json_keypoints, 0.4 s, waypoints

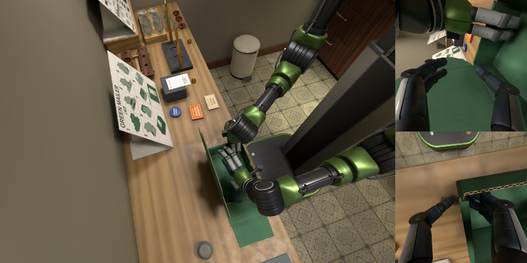R 423 -20 807, 0 12 -99, 1 99 12, 29, tips 0 -23 145, 12 23 146, -12 22 146. L 491 56 919, 26 -93 -26, -7 25 -97, 52, tips 0 35 146, 12 -34 147, -12 -34 147. Base. Camera 629 297 1619, -9 -47 -88, -97 25 -4
{"right": {"points": [423.2, -35.3, 925.9, 422.9, -44.5, 803.8, 423.6, 4.0, 809.9], "thumb": [0.0, -23.5, 145.3], "index": [11.5, 22.7, 146.2], "middle": [-11.5, 22.4, 146.3]}, "left": {"points": [460.0, 167.8, 950.4, 488.2, 65.2, 884.1, 493.6, 47.1, 953.8], "thumb": [0.0, 35.4, 145.9], "index": [11.5, -34.0, 146.8], "middle": [-11.5, -34.0, 146.8]}, "base": [0.0, 0.0, 0.000]}

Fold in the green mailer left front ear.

{"right": {"points": [421.7, -35.8, 926.6, 421.4, -45.2, 804.5, 422.2, 3.7, 810.7], "thumb": [0.0, -22.9, 144.8], "index": [11.5, 22.9, 146.1], "middle": [-11.5, 23.0, 146.5]}, "left": {"points": [460.0, 167.8, 950.2, 488.3, 65.2, 884.2, 493.5, 47.2, 953.4], "thumb": [0.0, 35.1, 145.9], "index": [11.5, -33.6, 146.8], "middle": [-11.5, -33.6, 146.8]}, "base": [0.0, 0.1, 0.000]}
